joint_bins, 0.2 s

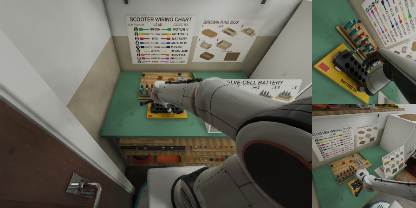R joints -18 -8 135 -67 39 50, 516 36 43, -1 -32 -95, 100 -6 1, 58, tips 22 26 176, 34 105 178, 9 106 177, -14 61 79, -31 59 72. Torso joints 371. Base. Camera 19 153 635, 66 -4 -75, -5 -100 0

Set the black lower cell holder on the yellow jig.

125 129 126 124 134 128 81 128 128 128 128 128 128 128 128 128 128 128 128 128 128 128 128 128 128 128
